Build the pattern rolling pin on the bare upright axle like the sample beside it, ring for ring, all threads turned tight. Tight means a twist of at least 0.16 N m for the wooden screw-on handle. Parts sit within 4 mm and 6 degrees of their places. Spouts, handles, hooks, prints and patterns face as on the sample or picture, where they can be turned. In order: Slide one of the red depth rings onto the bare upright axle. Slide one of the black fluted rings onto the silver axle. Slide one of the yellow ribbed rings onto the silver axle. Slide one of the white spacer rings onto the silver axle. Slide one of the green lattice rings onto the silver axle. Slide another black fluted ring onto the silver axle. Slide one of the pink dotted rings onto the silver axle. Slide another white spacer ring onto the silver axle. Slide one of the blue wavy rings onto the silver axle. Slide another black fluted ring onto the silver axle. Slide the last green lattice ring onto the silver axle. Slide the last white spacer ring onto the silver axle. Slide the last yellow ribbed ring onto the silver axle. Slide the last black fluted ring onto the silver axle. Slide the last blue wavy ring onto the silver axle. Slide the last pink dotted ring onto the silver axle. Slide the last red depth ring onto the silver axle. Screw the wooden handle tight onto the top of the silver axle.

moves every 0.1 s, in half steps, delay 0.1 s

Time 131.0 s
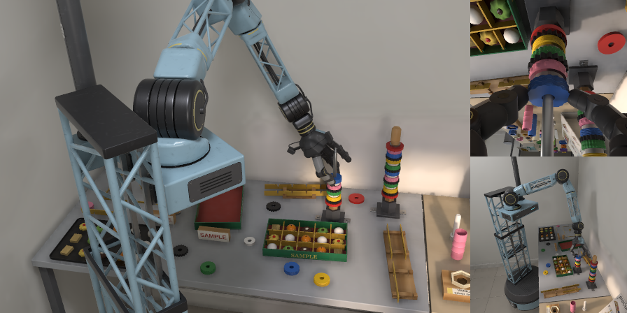C531 R568766654546587481538500592043t500465675i530597676m500532678r470597676e484604651

hold
Rt500499500m500501500
Rt500499500
Rm500501500
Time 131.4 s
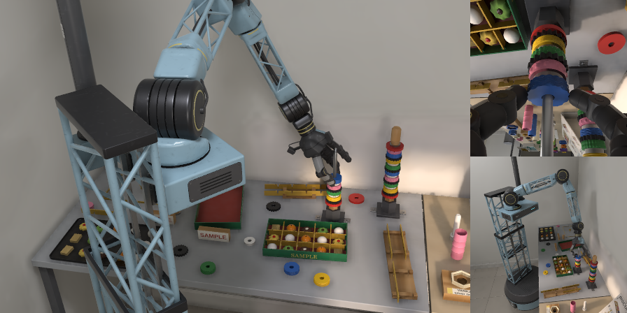C531 R568766654546587481538500592046t500464676i530597676m500533678r470597676e484604651

R500498500t500495500i500502499m500505500r500502499
R500494500t500492500i500514492m500507500r500514492
R500490500i500517490r500516491
R497488501t500497500i500516490r500515490
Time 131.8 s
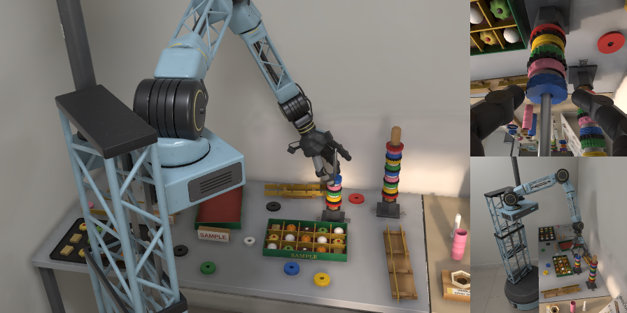C531 R568765654546587481538500592056t500459676i530605672m500538678r470604672e484603651

R489488504i500512491r500511492
R475488506i500509493r500510492
R452488504499504502500r500510492
R428490500501508503500t500502500i500507494m500498500r500507494
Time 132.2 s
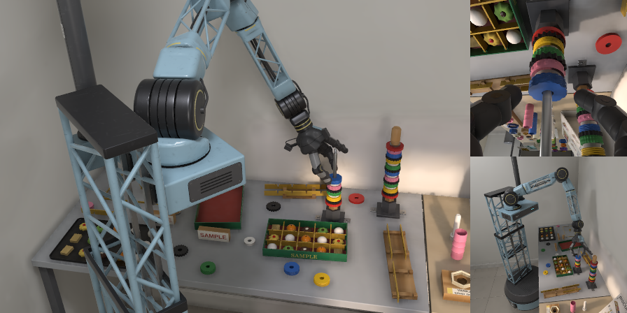C531 R564763655546587481538500592060t500457676i530618663m500540678r470619662e482601651

R408496493502514505500t500505500i500505495m500495500
R398502488503520508500
R396506481505524509500t500505500m500496500
R396510477506526511500i500503498m500496499r500499500
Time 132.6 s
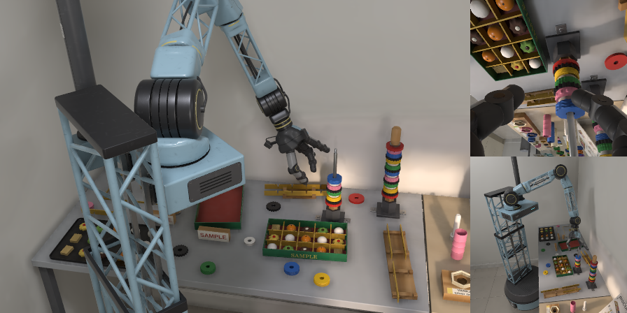C531 R543762653540589478549499587052t500461676i530621660m500536678r470624657e473595650

R397510475506528511500t500501500i500504496m500499500r500500499
R398514473508532512500t500502500m500497500r500500499
R397518470508534512500t500501500m500500501r500502499
R400516469510534511500
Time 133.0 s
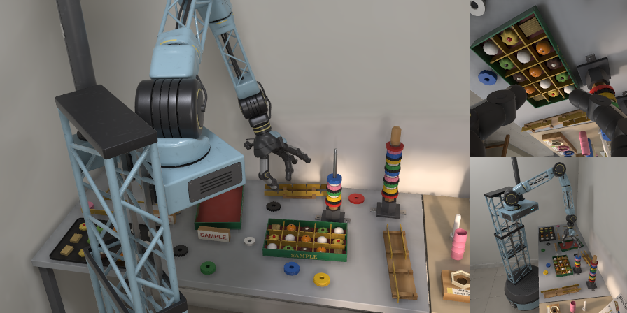C531 R521765647528593475567499574048t500463676i530624658m500534678r470624657e468591649

R402518468510534511500m500501500
R403520467510534511500
R406520466511536509500
R406522466513536510500
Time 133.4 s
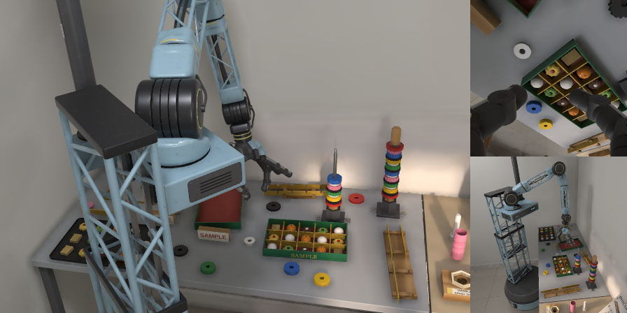C531 R499769640516596477584499554048t500463676i530624657m500534678r470625657e467589649

R406524466514534508500
R406524466514534508500
R401526466515534507500
R402528464513534506500
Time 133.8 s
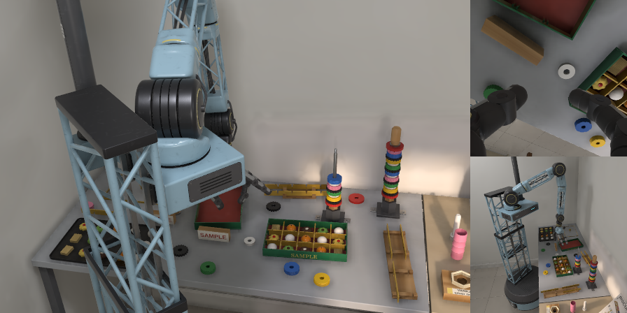C531 R477774633506599485595499530048t500463676i530624657m500534678r470625657e466590649

R400530463514532504500
R400532463514530504500e477544516
R403534462512526503500e467550518
R407538464510524502500e463558518
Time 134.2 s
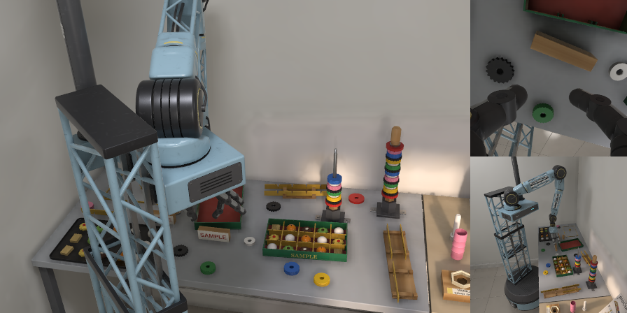C531 R458780626502600492600499509048t500463676i530624657m500534678r470625657e460597652

R415540470510520502500e461562517
R428540476508516502500e463560514
R449532481504510500500
R472522489502506501500
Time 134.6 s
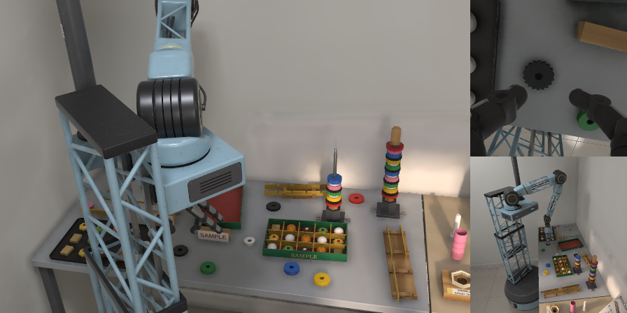C531 R438790619501600499600499492048t500463676i530624657m500534678r470625657e451610656

R488510497
hold
hold
hold
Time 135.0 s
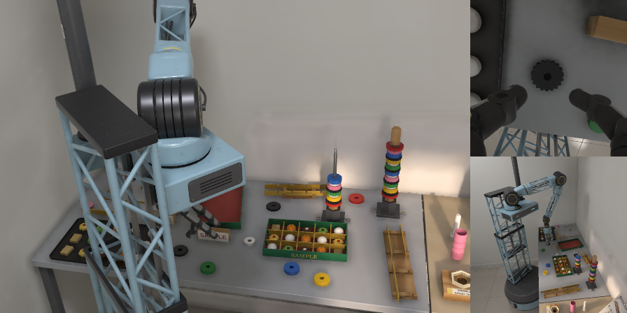C531 R436792618500600500600500491048t500463676i530624657m500534678r470625657e448614657

R501508498t500502500m500498500
R501518498t500501500m500499500
R501534498501500498500t500503499i500499502m500495499r500499501
R502548496502500496500t500501500i500501500m500499500r500499500
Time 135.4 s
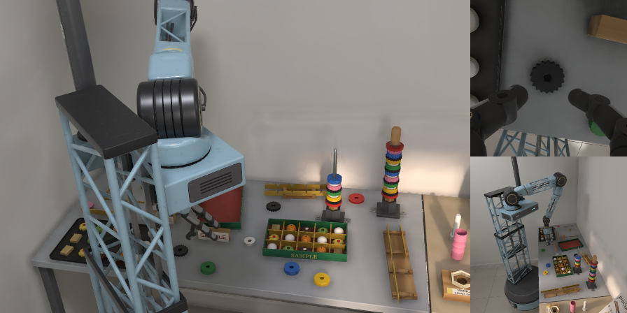C531 R436794618500600500600500491046t500464676i530624657m500533678r470625657e449616657

R501548498r500499500
R501540498t500503500i500498502m500496499r500499501
R501528498t500501500i500499500m500499500r500502499
R500518500t500504500i500501499m500496500
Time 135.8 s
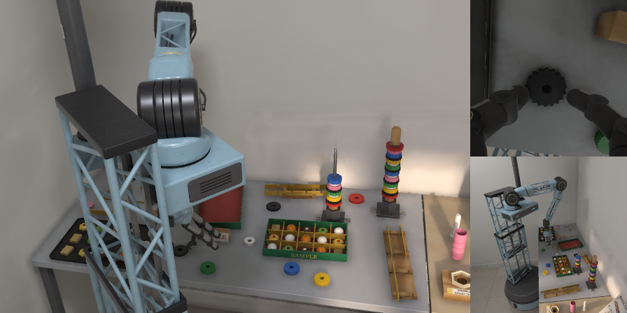C531 R436804617502600500600498491041t500466676i530623658m500530677r470624657e447626658

Rt500504500m500496501
R500502500t500504500
Rt500504500m500501500
Rt500505500
hold
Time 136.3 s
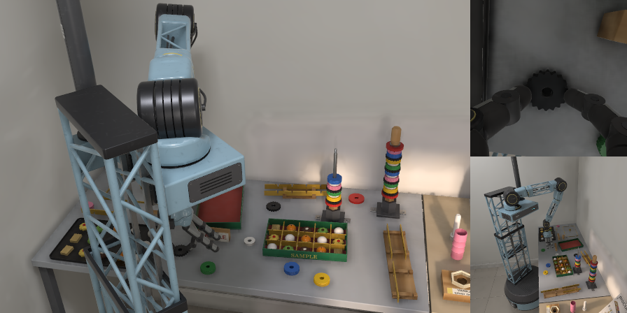C531 R436806618501600500600499491037t500468676i530623659m500528678r470624658e448629659

Rt500505500
Rt500505500
Rt500505500m500499500
Rt500506500m500499500
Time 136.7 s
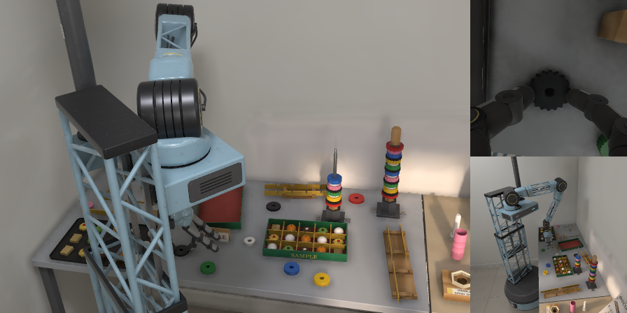C531 R436806618501600500600499491037t500471676i530623659m500531678r470624658e448629659

Rt500506500m500499500
Rt500506500
Rt500507499
Rt500507499m500499500
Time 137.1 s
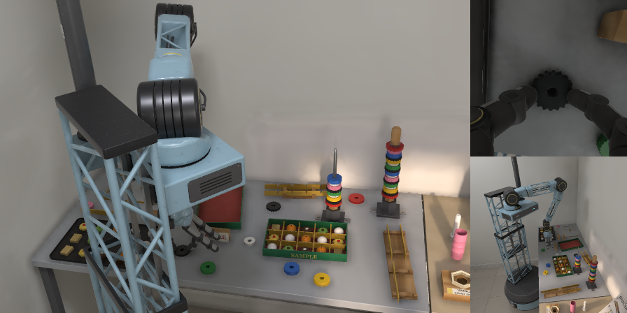C531 R436805618502600500600498491034t500475677i530623659m500532678r470624658e448629659

Rt500507499m500499500
Rt500506500
Rt500505500
Rt500505500
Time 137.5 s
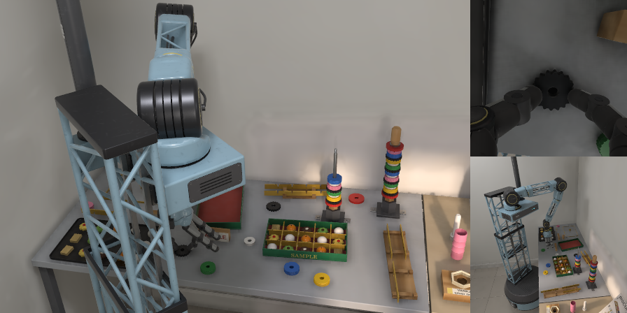C531 R436805618501600500600499491029t500481676i530623659m500533678r470624658e448629659

Rt500502499m500495499
Rt500504498i500499501m500490498r500498502
Rt500507496i500494505m500486496r500493506
R503502499t500507497i500491507r500490508
R503496499i500491507r500491507
R504484500i500492506r500492506
